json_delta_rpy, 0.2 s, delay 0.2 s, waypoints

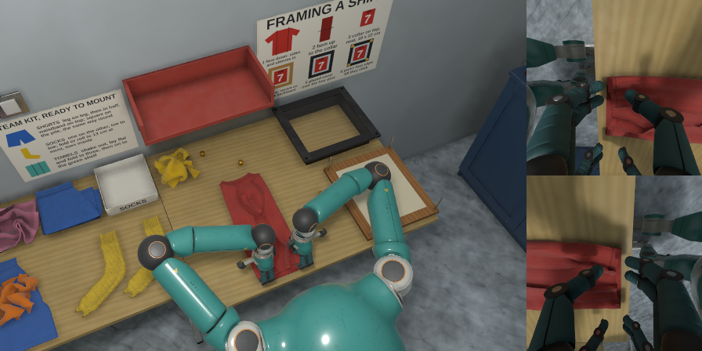R 330 -62 70, 0 0 -100, -100 -2 0, 30, tips 0 -24 146, 12 23 147, -12 23 147. L 332 70 67, 0 1 -100, 100 -1 0, 29, tips 0 24 146, 12 -22 147, -12 -23 147. Base. Camera -259 344 1491, 53 -25 -81, -41 -91 1

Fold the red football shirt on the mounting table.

{"right": {"position": {"x": 3.6, "y": 0.3, "z": -1.4}, "rotation": {"roll": 0.0, "pitch": 0.3, "yaw": 0.0}, "thumb": {"thumb_x": 0.0, "thumb_y": -0.1, "thumb_z": 0.0}, "index": {"index_x": 0.0, "index_y": 0.5, "index_z": -0.2}, "middle": {"middle_x": 0.0, "middle_y": 0.7, "middle_z": -0.2}}, "left": {"position": {"x": 3.4, "y": 0.1, "z": -1.5}, "rotation": {"roll": 0.0, "pitch": 0.3, "yaw": 0.0}, "thumb": {"thumb_x": 0.0, "thumb_y": 0.1, "thumb_z": 0.0}, "index": {"index_x": 0.0, "index_y": -0.1, "index_z": -0.1}, "middle": {"middle_x": 0.0, "middle_y": -0.1, "middle_z": -0.1}}, "base": {"forward": 3.4, "left": -0.1, "turn_left": 0.0}}
